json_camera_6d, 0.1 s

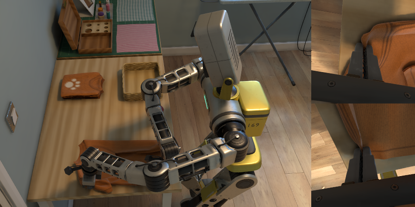R 53 328 1431, -1 69 72, -1 -72 69, 2. L -275 344 1411, -15 69 71, -1 -72 69, 4. Base. Camera 1271, 0 -69 -72
{"right": {"position": [0.053, 0.328, 1.431], "rotation": [-1.000, 0.006, -0.014, -0.014, -0.719, 0.695], "gripper": 0.002}, "left": {"position": [-0.275, 0.344, 1.411], "rotation": [-0.989, -0.097, -0.110, -0.007, -0.722, 0.692], "gripper": 0.004}, "base": [0.000, 0.000, 0.000]}

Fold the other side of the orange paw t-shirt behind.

{"right": {"position": [0.052, 0.327, 1.433], "rotation": [-1.000, 0.006, -0.014, -0.014, -0.713, 0.701], "gripper": 0.000}, "left": {"position": [-0.275, 0.344, 1.413], "rotation": [-0.989, -0.105, -0.103, 0.002, -0.710, 0.705], "gripper": 0.005}, "base": [0.000, 0.000, 0.000]}
